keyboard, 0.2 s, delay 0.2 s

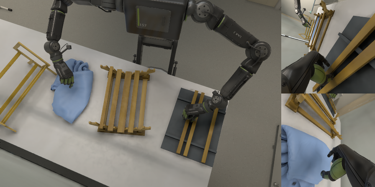R -445 1158 644, -27 90 -34, 79 0 -62, 34, tips 15 13 125, 15 80 125, 6 43 75, -10 40 67, -21 39 60. L 256 1224 445, -18 91 -39, 93 3 -36, 13, tips 15 -27 124, 15 -67 126, 6 -43 74, -10 -40 66, -21 -39 60. Base. Camera 2009, -1 90 44, 100 1 0

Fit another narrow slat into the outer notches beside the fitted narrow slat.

R> x1 L> x5 thumb 0 -3 1 index 1 7 0
